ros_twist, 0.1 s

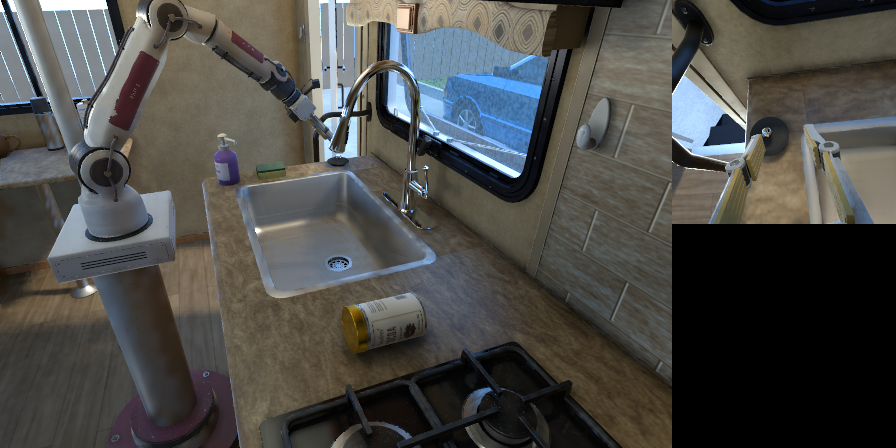R 686 201 293, 64 4 -76, 10 -99 3, 54. Camera 272 -1088 713, 28 82 -49, 94 -33 -2

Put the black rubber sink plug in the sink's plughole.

twist: {linear: {x: 0.033, y: 0.050, z: -0.057}, angular: {x: 0.00, y: 0.02, z: 0.11}}
gripper: {position: 0.054}
